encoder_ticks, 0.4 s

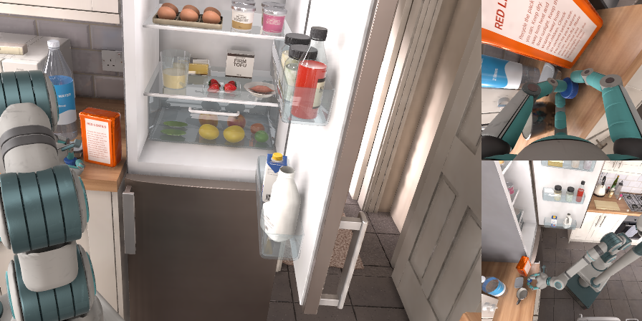R joints -72 -12 62 91 -114 38 -40, 345 592 36, 74 48 -47, -39 -25 -88, 21, tips 0 1 172, 27 13 178, -28 12 178. Camera -177 -545 723, 66 57 -49, 69 -72 10
1223,1915,2756,3084,756,2479,1593,21,0,1,172,27,13,178,-28,12,178

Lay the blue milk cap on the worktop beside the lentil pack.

1226,1925,2768,3075,738,2482,1613,6,0,2,171,13,9,172,-13,10,172
